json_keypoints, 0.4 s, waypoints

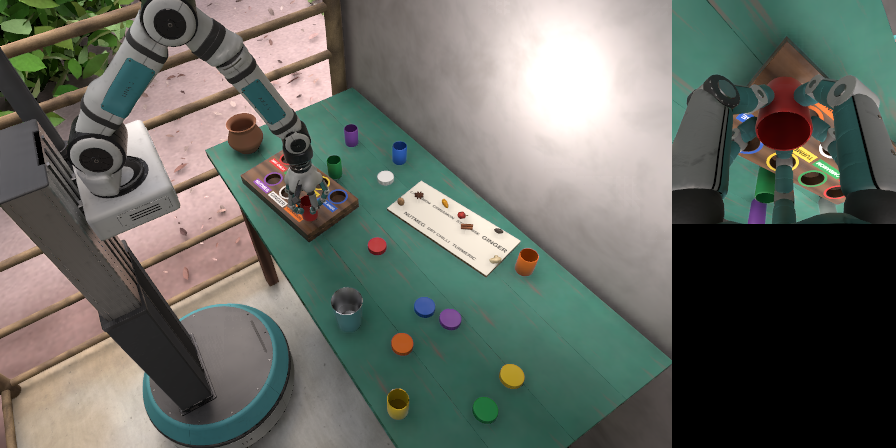R 491 -111 118, 0 -1 -100, 0 100 -1, 42, tips 0 -28 147, 27 -9 146, 18 24 147, -17 24 147, -28 -9 146. Base. Camera 188 -1015 1123, 25 60 -76, 87 -48 -9
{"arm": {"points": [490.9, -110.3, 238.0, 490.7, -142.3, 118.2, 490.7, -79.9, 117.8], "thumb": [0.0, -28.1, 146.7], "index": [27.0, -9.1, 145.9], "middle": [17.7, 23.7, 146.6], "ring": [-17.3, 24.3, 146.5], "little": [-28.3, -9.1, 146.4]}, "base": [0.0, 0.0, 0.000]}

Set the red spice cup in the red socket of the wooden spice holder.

{"arm": {"points": [511.7, -10.7, 237.5, 511.6, -34.5, 117.5, 511.6, 13.2, 117.5], "thumb": [0.0, -16.1, 141.7], "index": [14.0, -3.2, 139.9], "middle": [7.0, 9.8, 138.9], "ring": [-7.4, 10.5, 139.7], "little": [-13.0, -4.3, 139.7]}}
